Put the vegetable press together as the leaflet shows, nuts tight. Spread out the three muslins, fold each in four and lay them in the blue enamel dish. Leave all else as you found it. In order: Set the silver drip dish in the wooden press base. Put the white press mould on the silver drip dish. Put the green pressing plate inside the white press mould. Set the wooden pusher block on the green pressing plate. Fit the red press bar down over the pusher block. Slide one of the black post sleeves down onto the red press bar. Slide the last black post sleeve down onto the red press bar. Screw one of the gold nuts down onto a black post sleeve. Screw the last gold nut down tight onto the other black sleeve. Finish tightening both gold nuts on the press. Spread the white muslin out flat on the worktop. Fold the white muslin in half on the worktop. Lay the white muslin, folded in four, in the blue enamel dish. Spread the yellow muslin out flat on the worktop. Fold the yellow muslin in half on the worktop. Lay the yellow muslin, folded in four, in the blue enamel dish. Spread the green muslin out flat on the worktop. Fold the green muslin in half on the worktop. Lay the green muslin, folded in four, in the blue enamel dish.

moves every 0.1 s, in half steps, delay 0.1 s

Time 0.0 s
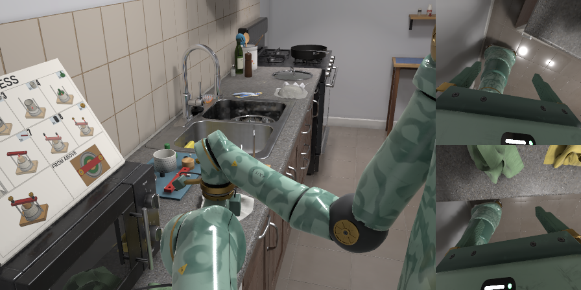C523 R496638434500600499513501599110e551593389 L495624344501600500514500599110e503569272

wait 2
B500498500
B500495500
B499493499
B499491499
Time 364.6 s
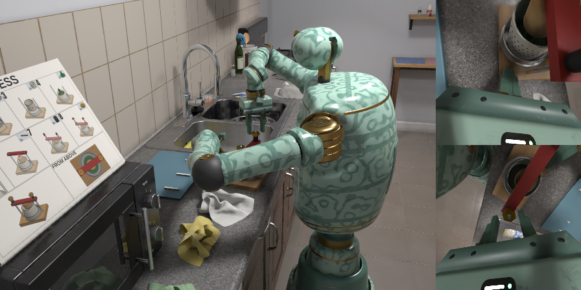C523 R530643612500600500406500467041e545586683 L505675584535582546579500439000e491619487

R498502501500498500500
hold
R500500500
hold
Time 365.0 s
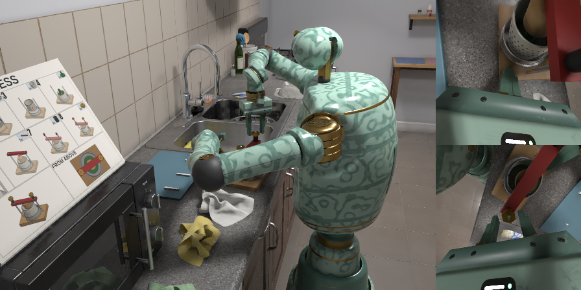C523 R529644612500600500407500464041e545587683 L505675584535582546579500439000e491619487

R500500500500500500460
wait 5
R500500500
hold
hold
R500500500500506500500
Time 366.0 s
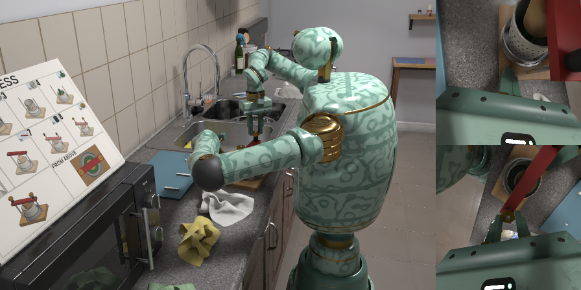C523 R529644612500600500407500464028e544587683 L505675584535581546579500439000e491619487

R500500500500518500500
R500500500500530500500
R500500500500532500500
R498500501500524500500
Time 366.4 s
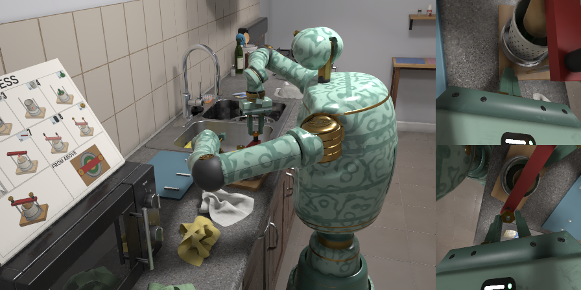C523 R529644612500600500404500474029e545586683 L505675584535581546579500439000e491619487

R498500501499516498500
R498500501500512500500
R498498501500514500500
R498498501500520500500
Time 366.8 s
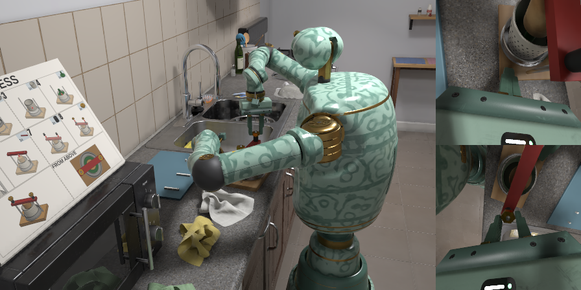C523 R529644612500600500401500486029e545585683 L505675584535582546579500439000e491619487

R498500501500528500500
R498500499500532500500
R499498498500532500500
R500498500500534500500
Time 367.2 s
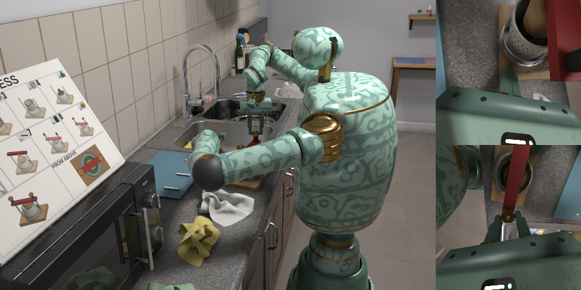C523 R530644612500600500400500503029e546582683 L505675584535582546579501439000e491619487

R500498500500532500500
R500498500500532500500
R500500500500532500500
R498500501500532500500
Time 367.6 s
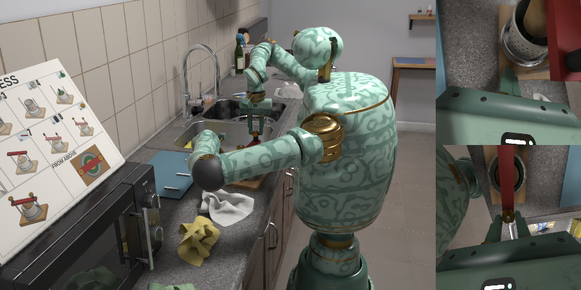C523 R530644612500600500404500527028e547579682 L505675584535581546579500439000e491619487

R498500501500532500500
R498500501500530500500
R498500501500496500500
hold
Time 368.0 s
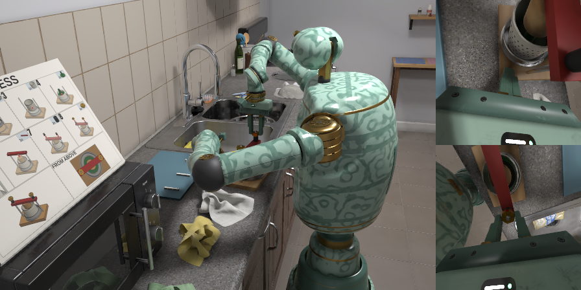C523 R530644612500600500411500546028e548577682 L505675584535582546579501439000e491619487

hold
hold
hold
R498500501500500500516
hold
